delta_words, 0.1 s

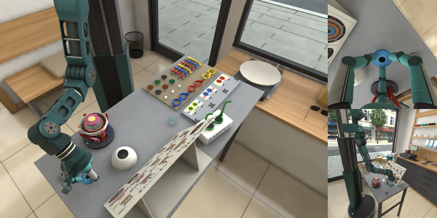R -276 695 282, 0 100 0, -88 0 48, 36, tips 0 -25 151, 23 13 152, -23 13 152. Base. Camera 759, 1 75 66, 100 -1 0

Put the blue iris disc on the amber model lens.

R left 2 up 23 near 1 tipnear 1 cw 2 close 15t500507497i490494496m510494496 B500500500
